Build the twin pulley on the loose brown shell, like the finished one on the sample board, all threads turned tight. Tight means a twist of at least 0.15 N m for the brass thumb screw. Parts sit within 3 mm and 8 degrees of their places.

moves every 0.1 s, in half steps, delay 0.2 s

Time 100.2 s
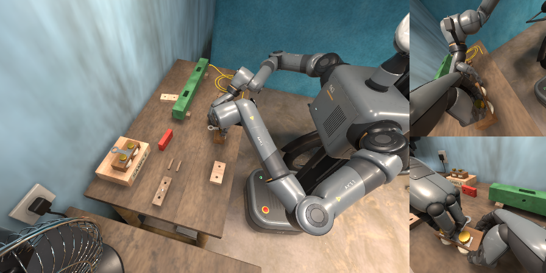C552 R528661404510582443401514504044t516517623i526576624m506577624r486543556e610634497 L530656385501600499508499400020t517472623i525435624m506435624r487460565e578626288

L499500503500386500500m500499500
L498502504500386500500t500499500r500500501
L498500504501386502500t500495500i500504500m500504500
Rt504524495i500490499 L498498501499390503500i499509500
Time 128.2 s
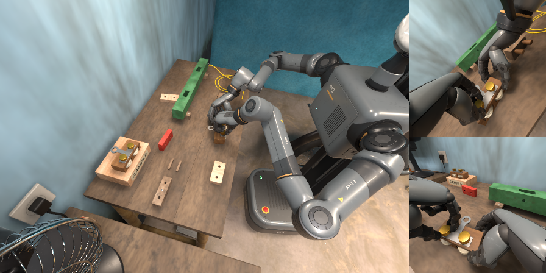C552 R529661404510582443401514504044t516517623i526576624m506576624r486543556e610634497 L531656385501600500574499433016t517469623i525437625m506436625r487460566e581623284

Ri501491499m499487496 L500498500502610499500t500496499i500503499m500502499r500500501
Ri501490499m499487496 L502498499502602499500t500501500i500499500m500499500
Ri501490499m499487497 L503498501502530499500t500501500i500498500m500498500
Ri501491499m499487497 L501500502500446500500t500502500i500498500m500498500r500500501
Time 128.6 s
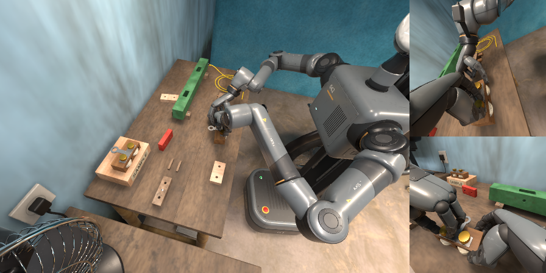C552 R529661404510582443401514503043t516517623i526576625m506576624r486543556e610634497 L531656384501600500502500400016t517470624i525437625m506436625r487460564e577620288

Ri501491498m499487496 L503500501498404501500t500502500i500497500m500497500
Rt504524495i501490498m499487496 L503498501501396502500t501503500i500496500m500497500
Ri501490498m499487496 L499500503501394502500m500497500
Ri501490499m499487496 L498502504501392502500t500498500i500504500m500502500r500500502
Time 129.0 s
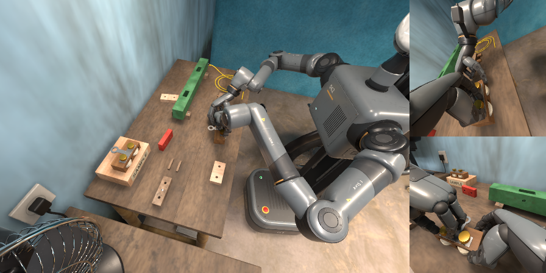C552 R529661404510582443401514504043t516517623i526576625m506576625r486543556e610634497 L532656384501600499547499412023t517473624i525433625m506432625r487460565e580620283

Ri501491499m499487496 L499500503501390502500t499494500i499507500m500505500
Ri501490499m499487497 L498498501501392502500r500500501
Ri501490498m499487496 L498498501499426503500t500495500i500501499m500501499
Ri501490498m499487496 Lt500499500i500504499m500502499
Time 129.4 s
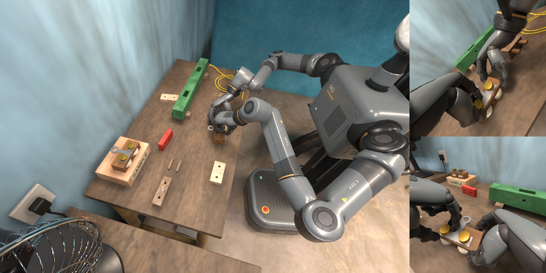C552 R529661404510582443401514503044t517517624i526576625m506576624r486543556e610634497 L531656385502600501596499472018t517470624i525436626m506434625r487460567e576625290

Rt502524495i501490498m499487496 Lt501493498i499506498m500505498r500500499
Ri501490499m499487497 L501498497500500500500t502487496i499510498m500508498r500500497
Ri501491499m499487497 L502498499500502500500t502483494i499511497m500510497
Ri501491499m499487497 L502500499500536500500t502482493i499512496m500510496r500500497e513486472
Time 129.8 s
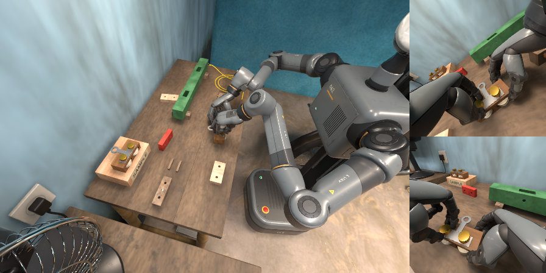C552 R528661404510582443401514503043t517516624i526576624m506576624r486543556e610634497 L531656385501600500599499485016t517469624i525437625m506435625r487460566e575626293

Ri501490499m499487496 L501500497499580498500r500500497
Ri501490499m499487496 L501500497500604500500t502482494r500500497
Ri501490499m499487496 L501500497500610500500r500500497
Ri501490498m499487496 L501500497500608500500r500500497
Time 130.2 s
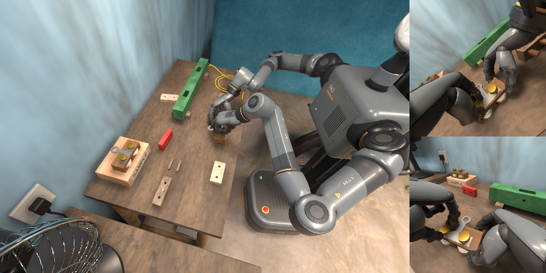C552 R529661404510582443401514503044t517517624i526576625m506576625r486543556e610635497 L531656385501600499586498449014t517468623i525438625m506436624r487460562e579622285

Ri501490498m499487496 L501498497502606499500t501483495i499509497m500508497
Ri501490498m499487496 L501498497502606499500t501492498i500504499m500504499r500499500
Ri501491499m499487496 L500498500503606501500t500501500i500499500m500499500r500500502
Ri501491499m499487496 L501498502503546501500
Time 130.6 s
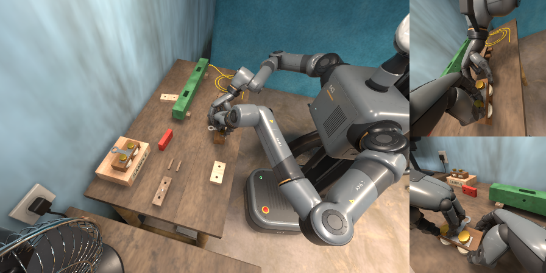C552 R529661404510582443401514504043t517516624i526576625m506576625r486543556e610635497 L531657384501600499515499401015t517469623i525438625m506436625r487460559e578618285

Ri501491499m499487496 L499498503500460500500t500501500i500498500m500498500
Ri501491498m499487496 L503500501500410500500t500501500i500498500m500498500
Ri501490498m499487496 L503500501501398502500t500503500i500496500m500496500e526518473
Ri501490498m499487496 L498500501500396500500t500495500i500501500m500501500r500500506
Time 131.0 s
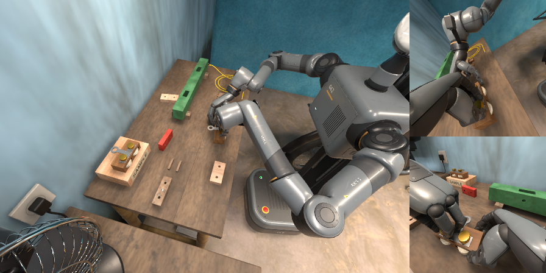C552 R528661404510582443401514504043t517517624i526576625m506576625r486543556e610634497 L531656384501600499516499401019t517471624i525436625m506433625r487460561e579617284

Rt501524495i501490499m499487496 L497500502500392500500t500495500m500501500e497534514
Ri501491499m499487496 L499500503501388502500i500501500m500501500
Ri501491499m499487496 L499498503501388502500i500503499m500502499
Ri501490499m499487496 L498498501501422502500t501491497i499507498m500506498r500500498
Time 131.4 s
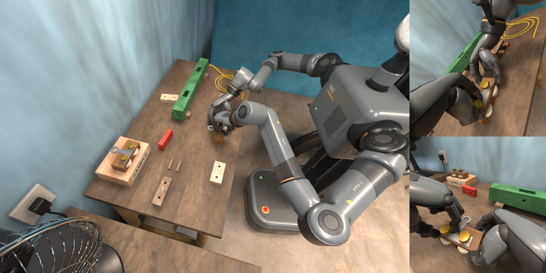C552 R528661404510582443401514504043t517517624i526576625m506576624r486543556e610634497 L531656385502600500581498441018t517469624i525435625m506432625r487460566e579624286

Ri501490499m499487496 L500500500498494501500t502484495i499511497m500509497r500500497
Ri501490499m499487496 L501500497498548501500t502481493i499511497m500509497
Ri501490498m499487496 L501498497500570500500i499511497m500509497r500500497
Ri501490498m499487496 L501498497500574500500r500500497
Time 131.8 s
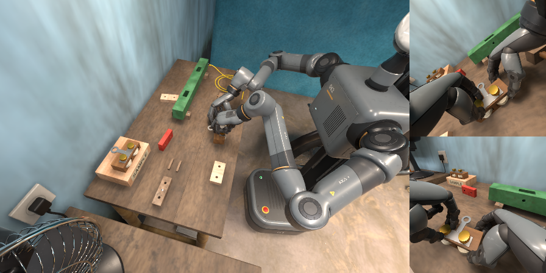C552 R528661404510582443401514504043t517517624i526576625m506576624r486543556e610634497 L531656385501600500596499471015t517467623i525436625m506434624r487460565e577626289

Ri501490498m499487496 L500498500500574500500e517476467
Ri501491499m499487497 L500498500502572499500r500500497
Ri501491499m499487496 L500498500502572499500
Ri501491499m499487496 L502498499502574499500
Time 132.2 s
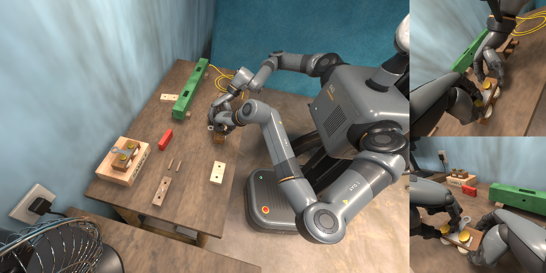C552 R528661404510582443401514504043t517517624i526576624m506576624r486543556e610634497 L531656384501600499563499422014t517467623i525437625m506434624r487460561e581621283

Ri501490499m499487496 L502498499502574499500r500499497
Ri501490499m499487496 L501498502500572500500t501490497i500506498m500505498r500500499
Ri501491499m499487496 L500498500500570500500t500499500i500501500m500501500r500500501
Ri501491498m499487496 L501498502500538500500t500501500i500499500m500499500
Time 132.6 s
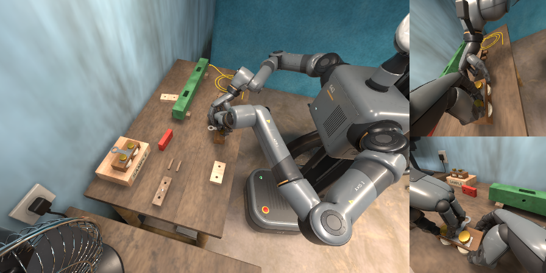C552 R528661404510582443401514504043t516517623i526576625m506576625r486543556e610634497 L531657384501600500514499401015t517467623i525437625m506435624r487459558e579619285

Rt503524495i501491498m499487496 L499498503500468500500t500501500i500498500m500498500
Ri501491499m499487496 L500500500498414501500t500501500i500497500m500497500
Ri501491499m499487496 L502500499501398502500t500501499i500497500m500497500
Ri501491499m499487496 L500500500501398502500t500499500i500501500m500505500r500500507
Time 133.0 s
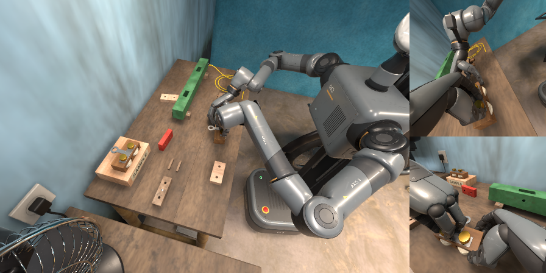C552 R528661404510582443401514504043t516517623i526576624m506576624r486543556e610634497 L531656384501600499518499402019t517470624i525436625m506433624r487460560e579619284

Ri501490499m499487496 L499500503501396502500m500505500
Ri501490499m499487496 L498500504501392502500t500501500i500502500m500505500
Ri501490499m499487496 L498500501500392500500t500495499i500504499m500501499r500500501
Ri501490498m499487496 L500500500500420500500t501487496i499507498m500504498r500500497
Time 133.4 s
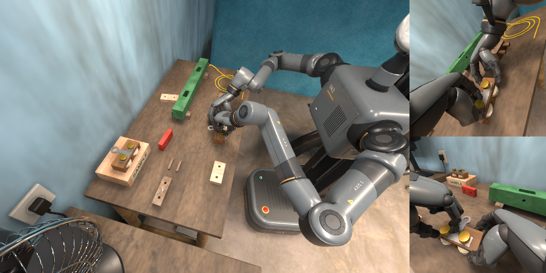C552 R528661404510582443401514504043t516517623i526576625m506576624r486543556e610634497 L531656385501600500581499441019t517470624i525435625m506435625r487460566e579622286

Ri501490498m499487496 L500500500498488501500t502480494i499510497m500507497
Ri501490498m499487496 L500500500498546501500t502484495r500500497
Ri501491499m499487496 L501500497500568500500t502487497m500506498r500500497
Ri501491499m499487497 L502500499500572500500t502486495m500506497r500500497e523478458
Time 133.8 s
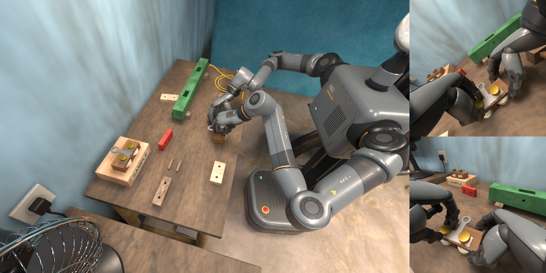C552 R528661404510582443401514504043t516517624i526576625m506576624r486543556e610634497 L531656385501600500594499466015t516468623i525436625m506436624r487460564e577624289

Ri501491499m499487497 L502500499500572500500t502484495i499511497m500507497r500500497
Ri501490499m499487497 L503498501500572500500i499510497r500500497
Ri501490499m499487496 L502498499502572499500t501489497i499508498m500505499
Ri501491499m499487496 L500498500502572499500r500499497
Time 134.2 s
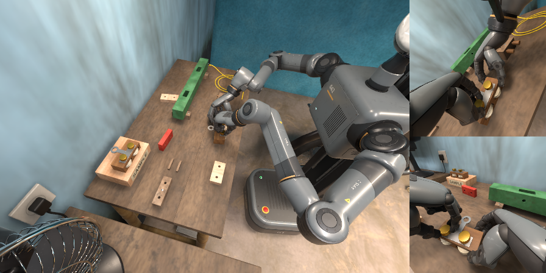C552 R528661404509582443401514504044t516517623i526576625m506577625r486543556e610634497 L531656384500600499568499427015t517468623i525436625m506436624r487460560e581619282

Ri501491498m499487496 L500498500500572500500
Rt504524495i501491498m499487496 L503500501500572500500t500493498i500505499m500502499r500500499
Ri501491498m499487496 L503500501500572500500t499498500i500501500m500500499r500501501
Ri501491499m499487496 L500500500500480500500t499500500i500499500m500499500r500501502
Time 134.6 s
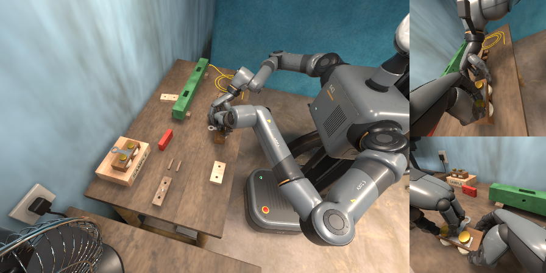C552 R529661404510582443401514504043t516517623i526576625m506576624r486543556e610634497 L531656384500600500522500403015t518468623i525436625m506437624r487459557e579617284

Ri501491499m499487496 Lt499501500i500497500m500499500
Ri501491499m499487497 Lt499501500i500496500m500498500
Rt502524495i501490499m499487497 Lt500502499i500496500m500498499
Ri501490499m499487497 Lt500503499m500498499
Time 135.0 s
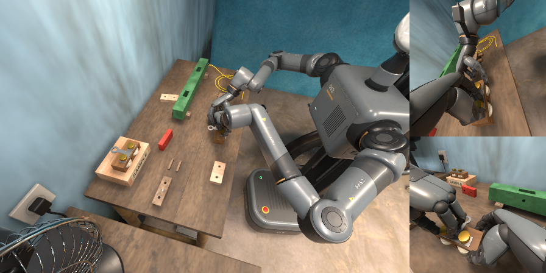C552 R529661404510582443401514504044t517517624i526576625m506576624r486543556e610634497 L531656384501600500524500403020t518470624i525434625m506433625r487460559e579617283

Ri501490499m499487496 Lt500502500
Ri501490499m499487496 L500498500t500503500i500499500r500500501
Ri501490499m499487496 L498498501m500500501r500500504
Ri501490498m499487496 L498500504498480501500r500500505
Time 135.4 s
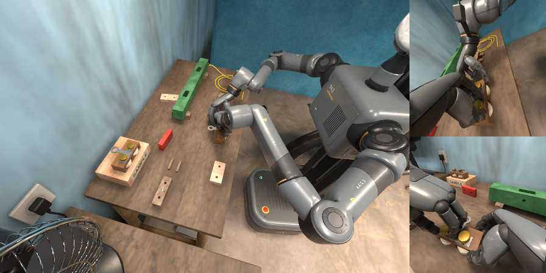C552 R528661404510582443401514504043t517517624i526576625m506576625r486543556e610634497 L531656384501600500524500403025t517473623i525431625m506432624r487460559e579617283

Ri501490498m499487496 L498502504498444501500r500500505
Ri501491498m499487496 L499500503501420502500t499501501r500500504
Ri501491499m499487496 L500498500501412502500
Ri501491499m499487496 L498498501503430501500
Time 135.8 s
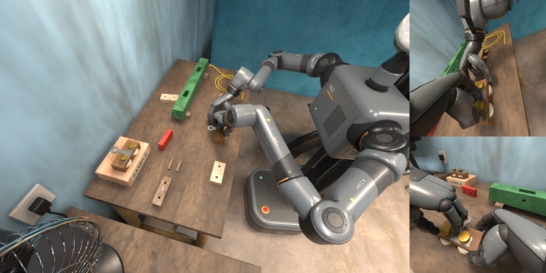C552 R528661404510582443401514504043t517517624i526576625m506576624r486543556e610634497 L531656385500600499556499417027t517474623i526431625m506432625r487460565e580617283

Ri501491499m499487496 L498500501501466502500
Ri501490499m499487496 Li500501500
Ri501490499m499487496 L500500500500500500500
Ri501490499m499487497 Lt500493500i499506500m500505500
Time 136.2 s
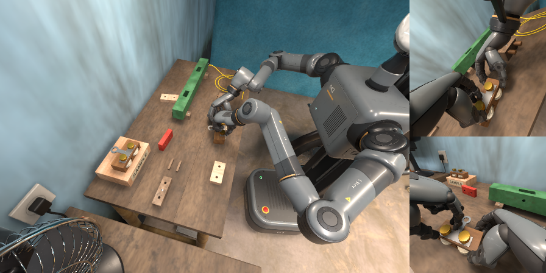C552 R528661404510582443401514504043t517517624i526576625m506576624r486543556e610634497 L530656385500600500579500439027t517475624i526431625m506432625r487460566e579620284

Ri501490498m499487496
Ri501490498m499487496 Lt500493500i499506500m500506500
Ri501490498m499487496 Lt500499499i499506499m500506499
Ri501490499m499487496 Lt501493498i500503499m500502499
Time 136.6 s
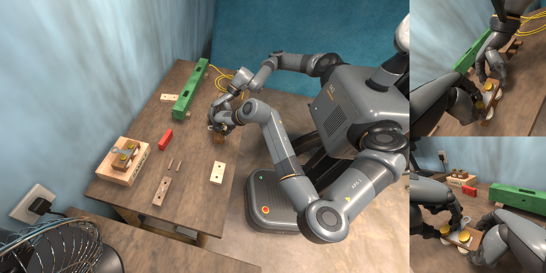C552 R528661404510582443401514504043t517517624i526576625m506576624r486543556e610634497 L531656385500600500579500439018t516471625i525437625m506437625r487460566e579620284

Ri501491499m499487496 Lt501487496i500504498m500503498r500500498
Ri501491499m499487496 Lt502481494i500506497m500505497r500500497
Ri501490499m499487497 Lt502481495i499507498
Ri501490498m499487496 Lt502483495m500507497r500500497
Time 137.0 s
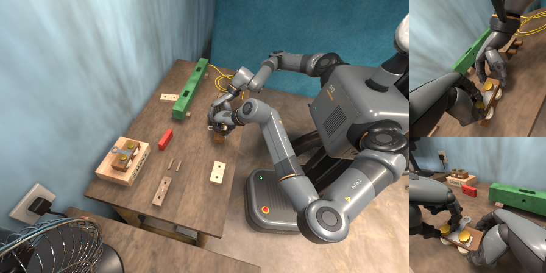C552 R528661404510582443401514504043t517517624i526577625m506576624r486543556e610634497 L531656385500600500579500439015t516470623i525438624m506437624r487460564e579620284

Ri501490498m499487496 Lr500500497
Ri501490498m499487496
Ri501490499m499487496 Lr500500497
Rt501524495i501490499m499487496
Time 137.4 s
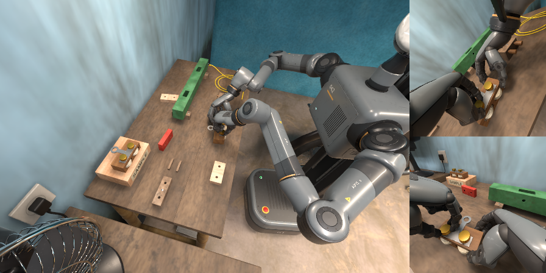C552 R528661404510582443401514504043t517517624i526576624m506576624r486543556e610634497 L530656385500600500579500439015t516469624i525438625m506437624r487460561e579620284

Ri501490499m499487496 Lt504475491i499512496m500511496r500499497
Ri501490499m499487497 Lt505469487i499515494m500514494
Ri501490499m499487497 L501500502500506500500t505468486i499515494
Ri501490498m499487496 L501500502500518500500t505468486i499516494m500514493r500499499
Ri501490498m499487496 L500500500500528500500
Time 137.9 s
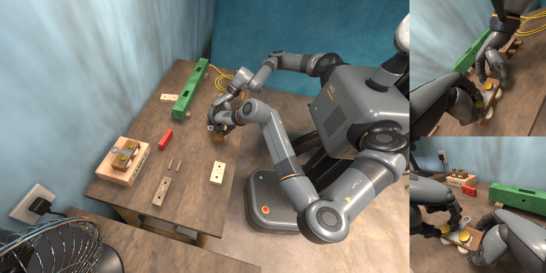C552 R528661404510582443401514504043t517517624i526577625m506576625r486543556e610634497 L531656385500600500579500438014t516469623i525439624m506438624r487459558e579620284

Ri501490499m499487496 L500500500500530500500r500499499
Ri501490499m499487496 L501500502500530500500
Ri501490499m499487496 L501500502500532500500
Ri501490498m499487496 L501500502500528500500t501468487m500513494
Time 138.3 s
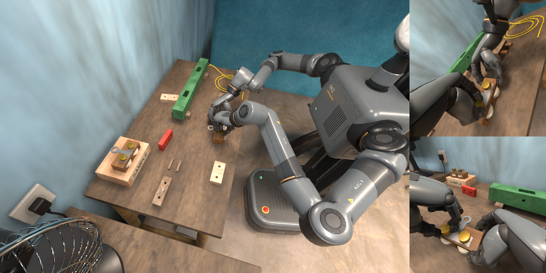C552 R528661404509582443401514504043t517517624i526576625m506576624r486543556e610634497 L530656385500600500565500424014t519468623i525438625m506439624r487458557e580618282

Ri501490498m499487496 L501500502500518500500
Ri501491499m499487497 L501500502500512500500
Ri501491499m499487497 L501500502500512500500
Ri501491499m499487497 L501500502499512498500t499468486r500499500
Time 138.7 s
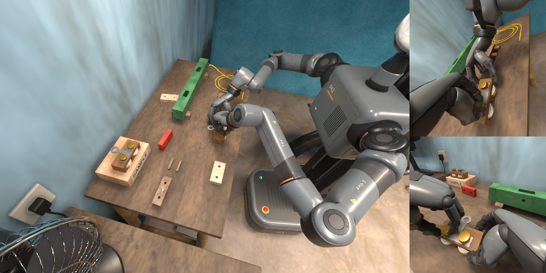C552 R528661404509582443401514504043t516517624i526576624m506576624r486543556e610634497 L530656385500600500551500414013t520468624i525438625m506439624r486458557e580617282

Rt502524495i501490499m499487496 L501500502500510500500
Ri501490499m499487496 L503500501500510500500
Ri501490499m499487496 L503500501500512500500
Ri501491499m499487497 L501500502500512500500
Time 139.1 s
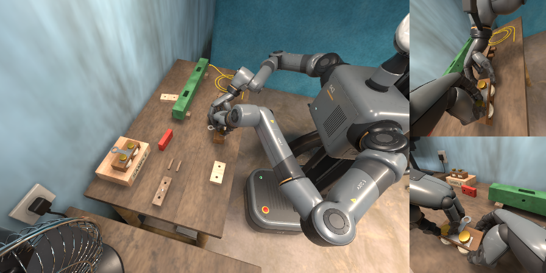C552 R528661404509582443401514504043t516517624i526576625m506576624r486543556e610634497 L531656385500600500545500411013t519468624i525438625m506439624r486457557e580617282

Ri501491499m499487497 L501500502500512500500
R500500500500500500500i501491499m499487497 L500500500500498500500t498469486
Ri501490498m499487496
Ri501490498m499487496
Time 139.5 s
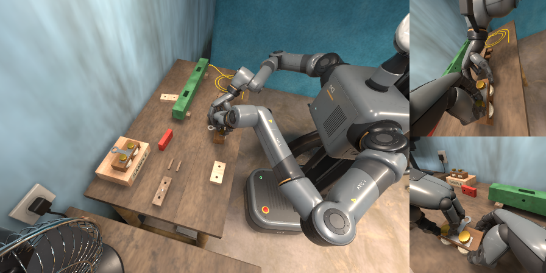C552 R528661404509582443401514504044t516517624i526576625m506576625r486543556e610634497 L530656385500600500540500408013t519468624i525438625m506439624r486457557e580617282

Ri501490499m499487496
Ri501491499m499487496
Rt501517497i501493499m499491498 Lt498478492i499512496m500510496
Rt500505500i500498500m500497500 Lt499493498i500504499m500503499
Rt500499500i500501500m500501500 Lt500501500i500499500m500499500
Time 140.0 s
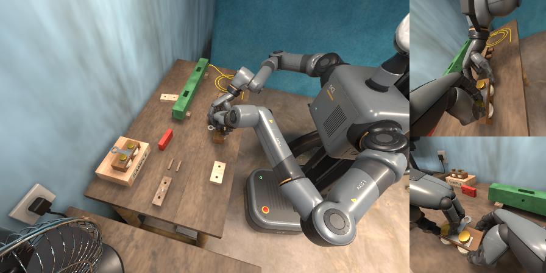C552 R528661404509582443401514504044t517516624i526576625m506576624r486543556e610634497 L530656385500600500543500410014t518469624i525438625m506438624r486457557e580617282

Rt500499500m500501500 Lt500501500i500499500
Rt500499500i500502500m500502500 Lt499501500i500498500m500498500
Rt500499500i500503500m500502500 Lt499501500i500498500m500497500
Rt500495500i501506500m500506500r500499502 Lt499506500i501494500m500493500r500501502
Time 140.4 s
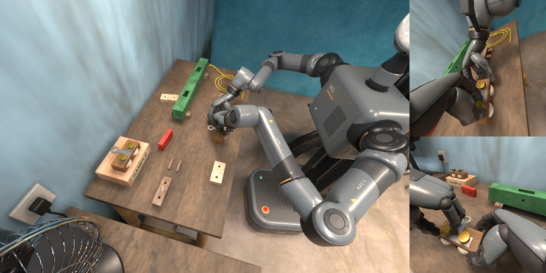C552 R528661404509582443401514504049t516513624i526578625m506578625r486543556e610634497 L531656385500600500542500409019t519471624i525435625m506436624r486457557e580617282

Ri500504500m500505500r500498506 Lt499510499i501492500m500489500r500502505
Rt500497500m500503500r500498507 Lt499508499i501494500m500493500r500503507
Rr500498507 Lt499503500m500498500r500502507
Rt500501500r500499505
Lr500500503
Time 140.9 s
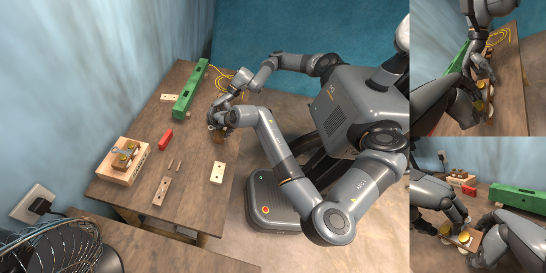C552 R528661404509582443401514504057t516509624i527583625m506583625r487541563e610634497 L530656385500600500542500409036t517480623i526428625m506427624r487460564e580617282

Rr500500502
hold
hold
L500478500501498497500
R500496500 L501460497501492494500t500502500i500498500m500497501
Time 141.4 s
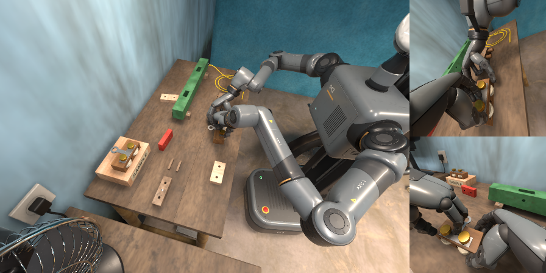C552 R528661404509582443401514504056t516510624i527583625m506583625r487540566e610634497 L530656385500600500542500409034t517479624i526428625m506428624r487460566e580617282

R500474500 L497466495503482491500t500508500i501492500m500492501
R502452499503498501500 L494486492504474485500t500513500i501487500m500487500
R502446496511492502500 L492496488507472481500t500515500i501486500m500486500
R503454491522486504500t500502500i500497500m500497500 L492502488508470480500
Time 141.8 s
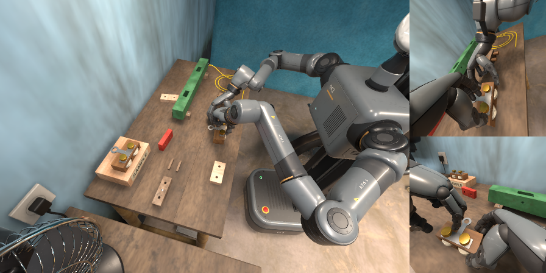C552 R529656404509582444401514504056t516510624i527583625m506583625r487540566e608632498 L530650384507600502553499415048t517485624i526421625m506421625r487460566e580615282

R504468488526482507500t500504500i500495500m500495500 L492504488508468480500m500495500
R506482487529480507500m500495500 L494504487509468482500
R507488488530480509500t500504500i500496500m500495500 L495504489511470483500
R508490487529480512500t500504500m500497500 L495506489512470485500
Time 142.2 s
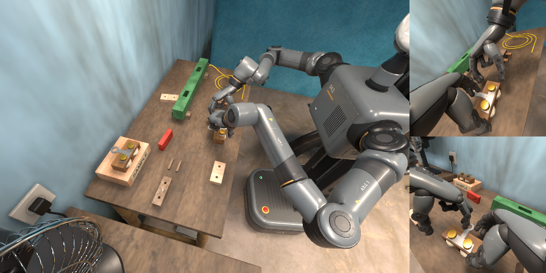C552 R529649403511591461401510494049t516513624i526579625m506579625r487540566e601626495 L529651382520597512571494429068t517496624i527412625m506411625r487460566e581616281

R508492487529480512500t500502500 L495506489513468484500
R508494487529480512500t501510499i500494499m500495499r500500498 L495506489513468484500
R508496487528482513500t500502500i500498500m500499500r500500501 L494504487514470486500
R508496490525484512500i500501500m500501500r500500501 L494506487516470487500
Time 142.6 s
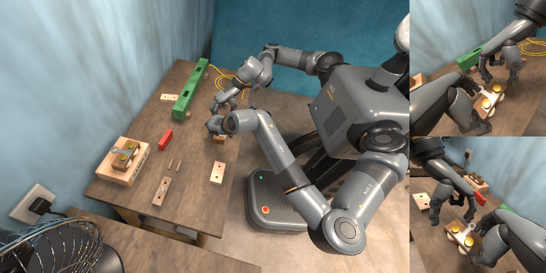C552 R531648401506599487402503479038t517520624i526574624m506574624r487540566e595622491 L528652379527592529586490449068t517496624i527411625m506411625r487460566e585618278

R506498491519488511500t500497500r500500501 L497508488517468489500
R503498493513492508500i500502500 L498510489515468490500e523502480
R503500498507496503500 L498512494515472490500e519506485
R502500499503498501500 L498516497513476491500t500499500i500502500m500503500
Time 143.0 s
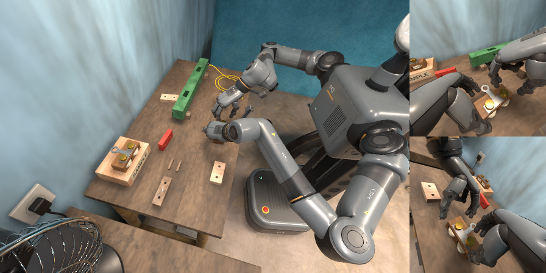C552 R532647399499600500404499471042t517518624i526576625m506576625r487540567e591620489 L527654377526585545594487470068t517496624i527411625m506411625r487460566e589619274

R500500500 L501528504508484494500t500497500i500504500m500504500
L501536512t500496500
L501540512
L500532507m500502500
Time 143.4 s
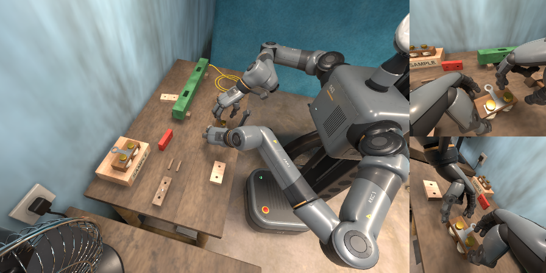C552 R532647399499600501404500471042t517518623i526576625m506576625r487540567e591620489 L527659379525582552596485478063t517494624i527415625m506414625r487460566e591623273

L502520503t500490500i500505500m500506499r500500498
L501506502t500500499i500500499m500501500r500500501
Lt500501500i500499500m500498500r500500501
Lt500500499i500502500m500502500
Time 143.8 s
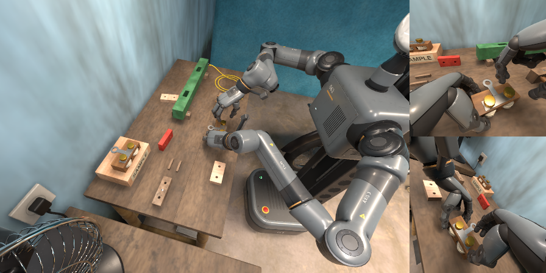C552 R532647399499600501404500471042t517518623i526576625m506576625r487540567e591620489 L527663380524582552596485478053t517488624i527418625m506418624r487460566e591626274

Lt500492500i499509500m500510500
Lt500488500i499512500m500512500
Lt500492500i499507500m500507500
Li500500499m500501499r500500499
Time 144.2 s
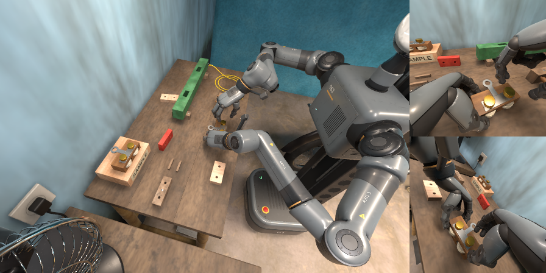C552 R532647399499600501404500471042t517518623i526576625m506576625r487540567e591620489 L527663380524582552596485478045t517486624i526424625m506424625r487460567e591626274

Lt501484498i500504499m500505498r500500497
Lt502474494i499510498m500510496
Lr500500497
Lt502474494i499515498m500515496r500500497
Lr500500497
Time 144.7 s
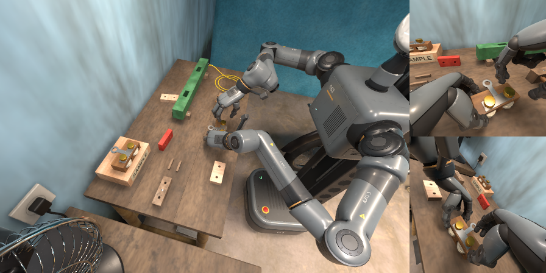C552 R532647399499600501404500471042t517518623i526576625m506576625r487540567e591620489 L527663380524582552596485478043t516483623i526423624m506422625r487460564e591626274

Lt503475494r500500497
Lr500500497
hold
R499502498t500503500i500497500m500497500 Lr500499497
